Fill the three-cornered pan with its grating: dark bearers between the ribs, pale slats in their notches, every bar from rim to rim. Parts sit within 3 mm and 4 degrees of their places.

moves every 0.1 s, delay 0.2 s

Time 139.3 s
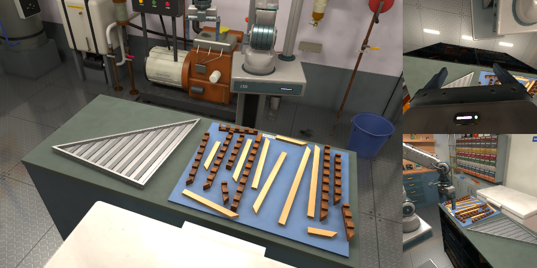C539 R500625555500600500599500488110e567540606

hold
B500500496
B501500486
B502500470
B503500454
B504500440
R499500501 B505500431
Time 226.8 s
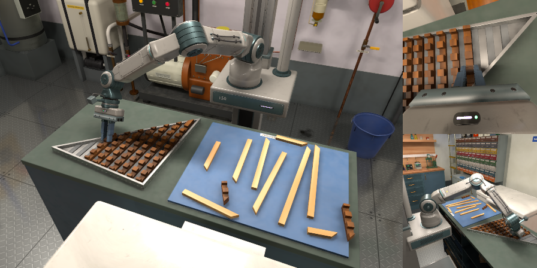C539 R407694472486584447412514545018e490598491

hold
R499501499
hold
hold
R498501499500500500512
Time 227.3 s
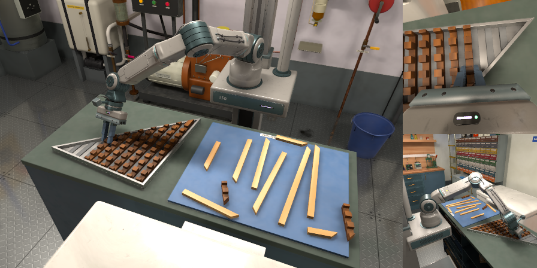C539 R407695472477585452411501545018e494597488

hold
hold
hold
R501496500e504500497
R501490500
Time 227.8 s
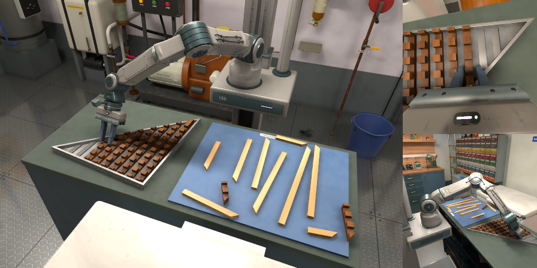C539 R406695471477585452411501545030e494598488

R501482500
R500476500
R504476499501497500500
R513480495502491500500
R524486490504484499500
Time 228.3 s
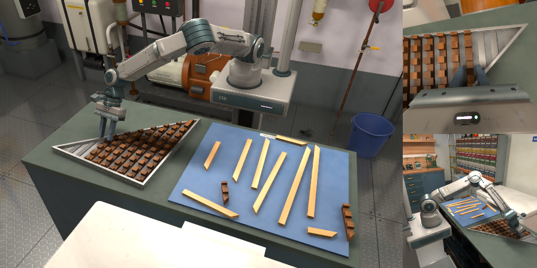C539 R407689471477585452411501545030e496594488

R535491485505478498500e515491495
R544495481506475498500e520492492
R552498478506474499500e525491490
R556500477506473499500e529490489
R558501477506473500500e531490489
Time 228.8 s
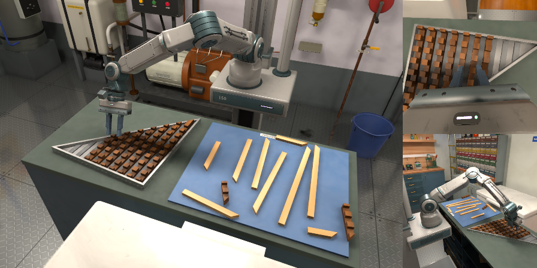C539 R420682466492588454402500519030e503589487

R557500476506473500500e533491490
R558500476506474501500e535492490
R557500476506474501500e536493491
R557500476506473502500e537493492
R557500476505473502500e537494494
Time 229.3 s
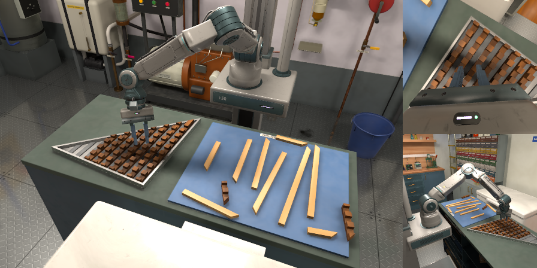C539 R451682453512593465405500468030e522583481

R557500476505473503500e538494495
R557500477505474504500e539495496
R557500476504474504500e540496497
R557500476504474504500
R557500476504473504500
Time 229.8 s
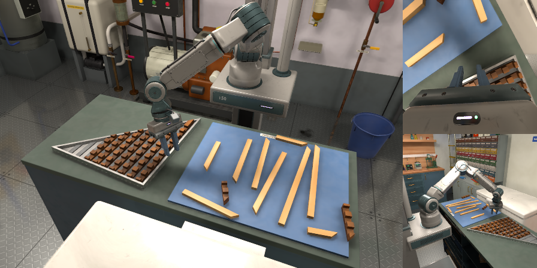C539 R480682441519596481429500429030e542580479

R557500476503473505500
R557500476502474505500e539501502
R557500476502474506500e539503503
R557500476502473506500e538504504
R557500476501473506500e535504505
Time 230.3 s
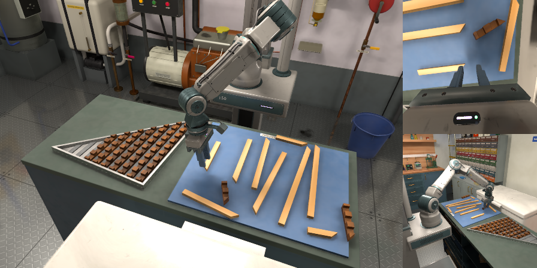C539 R505682430517598493464500407030e557579479

R557500476500474505500e534505505
R557500476500474506500e532507505
R557500476499474506500e531508506
R557500476498473506500e529509506
R557500476498473505500e526509505
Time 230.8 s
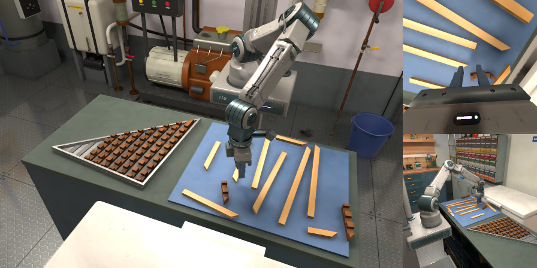C539 R537682417506600501514500401030e578583482

R557500476498474505500e525511505
R557500476497474505500e524512504
R557500477496474505500e523513504
R557499477496473504500e520514502
R557500476496473504500
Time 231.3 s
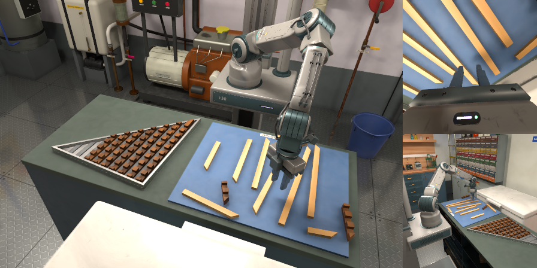C539 R563683406498600499553500415030e588587484

R558501476495473504500
R555503477495474503500
R552504478495474503500
R544506480495476502500
R538507484495479501500
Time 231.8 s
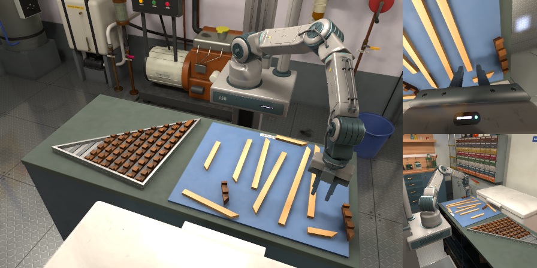C539 R592683395494599489586500448030e597595485

R528507489496484500500
R519507492498490500500
R511505495499495500500
hold
R501501500
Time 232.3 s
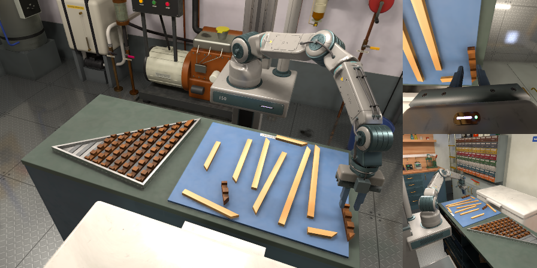C539 R609686388496598481598499478030e599603483

R500500500
hold
R500501500
R499506500
R499512500
R499516500
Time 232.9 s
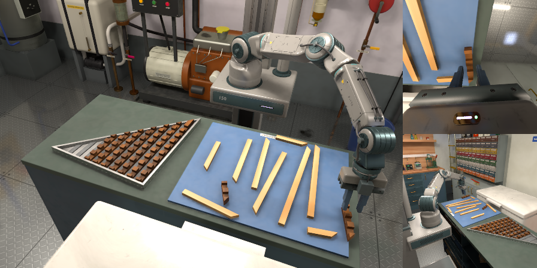C539 R610687387497598480598499480030e599604482

R500515500
R500511500e504508500
R500507500
hold
hold
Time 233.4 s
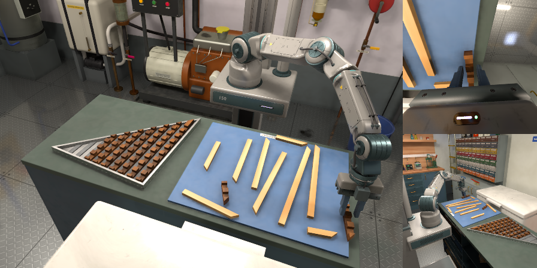C539 R610694387497598480598499480030e600608481

R499499500500500500470
hold
R500500500
hold
hold
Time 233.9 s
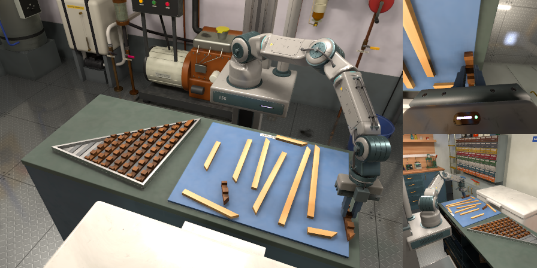C539 R610694387497598480598499480018e600609481

hold
R500493500
R500486500
R500479500
R499477503499501500500
R495481516500504500500
R490487532500508500500
